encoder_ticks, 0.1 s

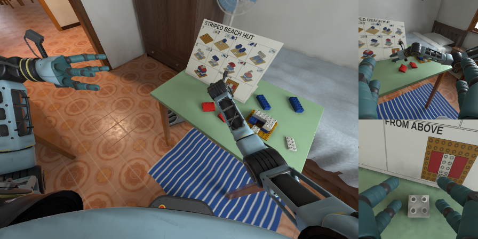R joints 40 1 -29 67 -17 -66 139, 701 -149 755, 73 -24 -64, -31 -95 0, 52, tips 19 -34 131, 19 34 131, -19 34 131, -19 -34 131. L joints 11 42 27 107 -58 90 -126, 431 281 1030, 29 -95 -13, -93 -31 21, 112, tips 19 66 131, 19 -66 131, -19 -66 131, -19 66 131. Torso joints 570. Base. Camera 126 10 1260, 58 7 -82, 12 -99 0
2498,2056,1718,2806,1850,1295,3631,52,19,-34,131,19,34,131,-19,34,131,-19,-34,131,2171,2530,2360,3268,1387,3067,616,112,19,66,131,19,-66,131,-19,-66,131,-19,66,131,570,0,0,2048

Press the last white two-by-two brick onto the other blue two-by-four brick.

2497,2056,1719,2805,1851,1298,3628,52,19,-34,131,19,34,131,-19,34,132,-19,-34,131,2171,2530,2360,3268,1387,3068,616,112,19,66,131,19,-66,131,-19,-66,131,-19,66,131,571,0,0,2048
